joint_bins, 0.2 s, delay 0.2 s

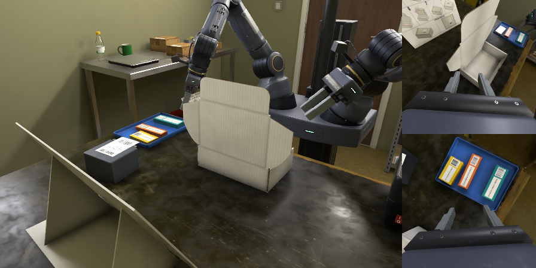R joints 17 25 23 101 -57 58 88, 500 -306 128, 21 -27 -94, -82 -58 -2, 67. L joints 53 41 75 89 -30 51 -37, 562 180 232, 39 -60 -70, -82 -57 3, 43. Torso joints 539. Base. Camera 1313 444 515, -70 -58 -42, -63 77 -1

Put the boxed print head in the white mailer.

139 129 121 120 140 130 130 156 101 146 127 73 130 174 94 100 128 128 128 128
